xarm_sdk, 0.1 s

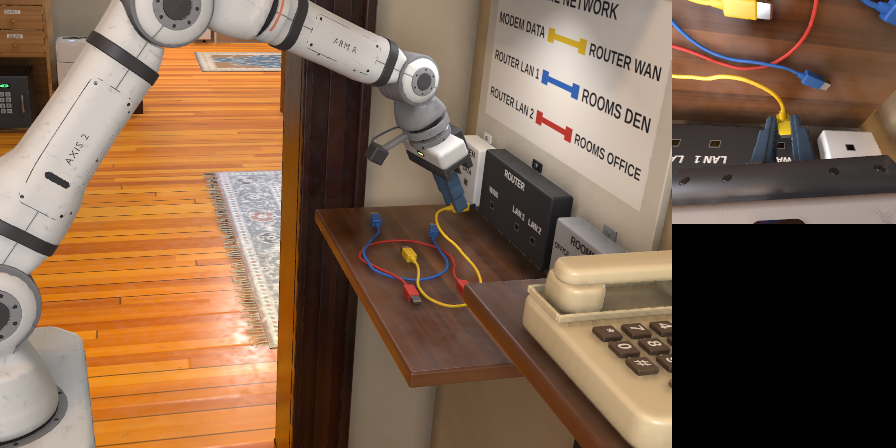R 735 146 933, 46 5 -89, -12 99 -1, 14. Camera 154 -910 1370, 32 87 -38, 94 -32 5
arm.set_servo_cartesian([734.8, 145.5, 933.5, -179.6, 27.7, -173.0])
arm.set_gripper_position(108)

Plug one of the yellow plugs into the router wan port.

arm.set_servo_cartesian([739.8, 148.3, 933.5, -179.5, 27.8, -181.0])
arm.set_gripper_position(0)
